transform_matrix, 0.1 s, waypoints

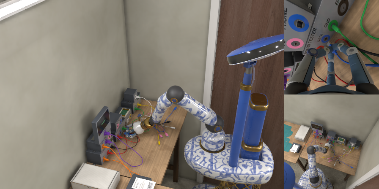R 629 -50 875, 80 -9 -60, -60 6 -80, 3, tips 0 -4 144, 12 4 146, -12 4 146. Base. Camera 140 1453 2189, 20 -82 -54, -98 -21 -4
matrix: -0.113 -0.596 0.795 0.629 -0.994 0.063 -0.094 -0.050 0.006 -0.801 -0.599 0.875; gripper: 0.003; thumb: 0.000 -0.004 0.144; index: 0.012 0.004 0.146; middle: -0.012 0.004 0.146
base: 0.000 0.000 0.000

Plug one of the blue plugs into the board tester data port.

matrix: -0.108 -0.597 0.795 0.637 -0.994 0.059 -0.091 -0.052 0.007 -0.800 -0.599 0.874; thumb: 0.000 0.006 0.138; index: -0.010 -0.006 0.132; middle: 0.009 -0.005 0.132
